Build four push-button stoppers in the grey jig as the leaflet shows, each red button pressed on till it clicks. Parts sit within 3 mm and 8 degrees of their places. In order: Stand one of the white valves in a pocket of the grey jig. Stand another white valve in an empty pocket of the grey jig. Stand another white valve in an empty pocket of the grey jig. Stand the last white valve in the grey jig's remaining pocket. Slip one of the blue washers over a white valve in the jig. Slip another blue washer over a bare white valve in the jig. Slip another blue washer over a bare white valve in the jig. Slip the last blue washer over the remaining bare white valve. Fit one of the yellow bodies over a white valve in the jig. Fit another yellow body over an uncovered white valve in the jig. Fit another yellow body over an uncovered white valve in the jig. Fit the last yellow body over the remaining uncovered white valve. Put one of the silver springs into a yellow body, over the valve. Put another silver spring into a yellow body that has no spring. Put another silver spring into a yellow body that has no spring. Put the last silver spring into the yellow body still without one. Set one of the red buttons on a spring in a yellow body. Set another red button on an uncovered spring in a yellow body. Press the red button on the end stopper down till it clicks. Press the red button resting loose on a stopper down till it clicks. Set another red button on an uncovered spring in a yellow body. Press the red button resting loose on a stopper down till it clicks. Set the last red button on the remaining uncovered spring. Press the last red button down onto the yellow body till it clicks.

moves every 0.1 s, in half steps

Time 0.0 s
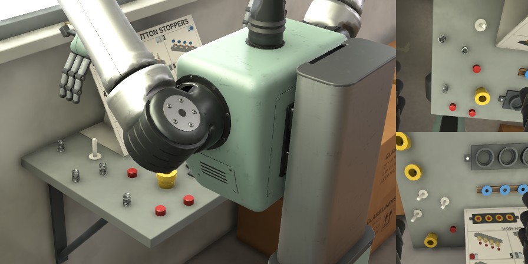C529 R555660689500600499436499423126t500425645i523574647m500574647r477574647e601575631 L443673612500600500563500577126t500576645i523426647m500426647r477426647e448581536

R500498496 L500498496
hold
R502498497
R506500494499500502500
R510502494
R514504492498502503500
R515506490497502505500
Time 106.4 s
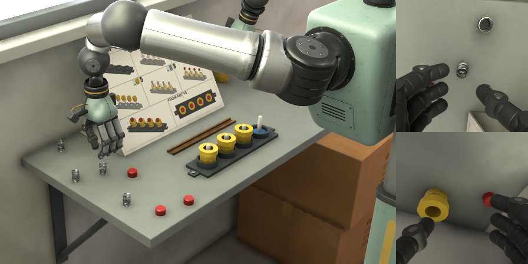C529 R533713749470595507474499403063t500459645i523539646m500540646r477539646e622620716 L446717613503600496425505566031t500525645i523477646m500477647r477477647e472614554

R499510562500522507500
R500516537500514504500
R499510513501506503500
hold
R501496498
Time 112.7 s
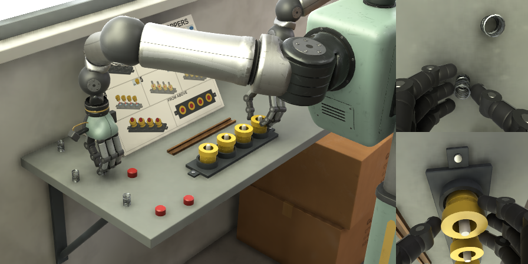C529 R552722667481594471576495435049t500468645i523526646m500535647r477526646e627622717 L446730612504600496426506567017t500518645i523485647m500484647r477486647e471622555

R501498498t500499500m500501500 L506480501t500492497m500504498r500503498
Rt500497500i500503500m500503500r500503500 L513464505t500496498i500501499m500503499r500501499
Rt500493500i500509500m500507499r500509500 L540458518t500497499m500505499r500501500
R503494499t500491500i500511500m500507499r500512500 L569464533498500499500i500501500
R502476504t500493500m500504499 L584470542m500506498
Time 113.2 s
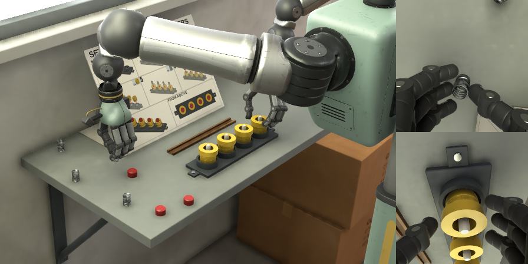C529 R552721667481594471576495435062t500462645i523535646m500542646r477536646e627622717 L457721618504600496426506567015t500516644i523487646m500483647r477488646e471618555

R496460514499502502500i500506500m500501500e511474497 L594476545498500499500t500497499r500501500
R486460540498506503500m500498500 L594480545498500499500t500496499m500506498e511488545
R477468568498510503500t500502501i500498501r500498501 L594482545498500496500
R471482587495512504500t500506500i500494500m500495500r500494500 L595484548t500495499
R470496593495512504500t500509500i500490500m500492500r500491500 L593488547i500501500m500506498r500501500
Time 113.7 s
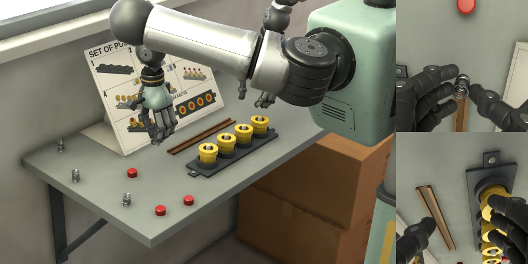C529 R546714683476592470570495429059t500463645i523535646m500539646r477535646e632618717 L482716631506600495426508567015t500515644i523487646m500483647r477489646e474616566

R468500597497514505500t500510500i500490500m500490500r500490500 L593488547498500499500m500507498
R468498597497514505500t500505500i500495500m500489500r500495500 L596488546t500494498r500502500e527486566
R469498595497514505500t500505500i500496500m500495500r500495500 L594488545499500497500i500501500m500508498e533476567
R469498595497514505500m500495500 L594488545499500497500t500494498e536486569
R467500594497514505500t500503499i500499500m500500499r500499500 L594490545499500497500i500502499m500509497e537498568
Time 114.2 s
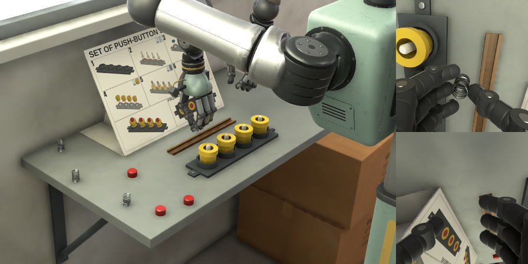C529 R537714710468590470561495421040t500471645i523527646m500528646r477527646e631620717 L508714645507600493426509567014t500515644i523489646m500483647r477491646e481612583

R465500593497514505500t500501500m500499500r500499500 L594490545499500497500t500493498r500501499
R467500594497514505500t500502500 L592490544499500497500m500510497
R468500592499514506500t500505499i500498500m500497500r500497500 L592490544499500497500
R472514581499512506500t500500501i500499500m500500501r500500501 L592490544499500497500i500501500
R475528568497510505500t500499500m500499500 L592490544t500493497r500501500e566484566
